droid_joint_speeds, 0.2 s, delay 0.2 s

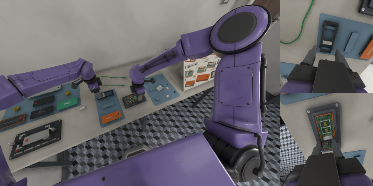R joints 136 16 34 110 -34 -55 -28, 455 -114 888, 0 0 -100, 99 11 0, 36. L joints 112 29 59 87 86 85 123, 550 133 903, 0 -1 -100, -99 -12 0, 62. Torso joints 706. Base. Head -17 54. Camera 120 -21 1412, 56 -17 -81, -29 -96 0

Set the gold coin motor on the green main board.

[0.01, 0.00, 0.00, 0.00, 0.02, -0.01, 0.00, 0.61, 0.00, 0.00, 0.00, 0.00, 0.00, 0.00, 0.00, 0.34, 0.000, 0.000, 0.000, 0.00, 0.00, 0.00]
